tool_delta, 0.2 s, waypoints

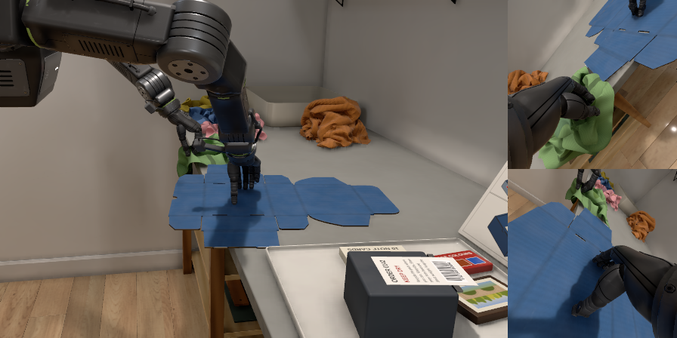R -24 377 1085, 1 100 3, 13 -3 99, 81, tips 13 -8 103, 18 89 104, 4 89 105, -11 90 102, -24 88 86. L -168 362 1360, -2 100 0, -100 -2 2, 0, tips 13 -39 105, 17 -53 105, 3 -48 106, -11 -45 103, -23 -46 92. Base. Camera 390, 1 28 96, 100 -3 0

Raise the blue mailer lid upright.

R501498506499500500500t504501500i500500500m500497500r500500500 L499500500500500500501t502485494i500507498m500505498r500500500l500501500 B500500500
